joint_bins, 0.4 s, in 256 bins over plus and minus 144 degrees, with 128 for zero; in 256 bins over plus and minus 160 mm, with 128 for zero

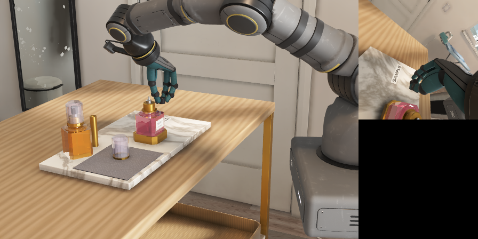R joints -21 54 -59 77 8 80 103, 466 -205 915, 0 0 -100, -69 -73 0, 9, tips 13 27 105, 20 48 105, 6 49 106. Torso joints 504. Camera 304 1022 1298, 9 -94 -33, -100 -9 -2

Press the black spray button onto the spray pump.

116 118 125 135 121 120 117 0 128 128 128 128 128 128 128 128 128 128
